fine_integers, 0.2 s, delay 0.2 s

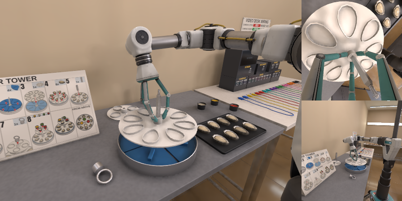R 440 -116 953, -33 12 -94, -87 36 35, 28, tips 0 -21 198, 20 10 199, -14 9 198. Base. Camera 214 386 1253, 42 -82 -38, -89 -46 1
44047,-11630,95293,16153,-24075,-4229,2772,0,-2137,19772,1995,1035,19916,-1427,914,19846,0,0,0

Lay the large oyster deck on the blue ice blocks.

44077,-11533,89392,16173,-24089,-4212,1287,100,-145,19163,-1408,-725,18412,1368,-454,18593,-4,9,1
